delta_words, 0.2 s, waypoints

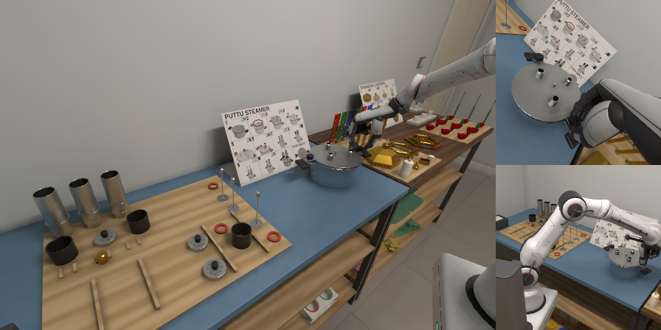R 486 439 925, 0 100 0, -78 0 63, 19, tips 21 45 176, 34 85 178, 8 86 178, -14 57 93, -30 55 84. Base. Camera 571, 1 50 86, 100 -2 0

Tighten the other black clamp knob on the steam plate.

R right 0 close 16t502526492i497488495m500488495r500500497l501501497
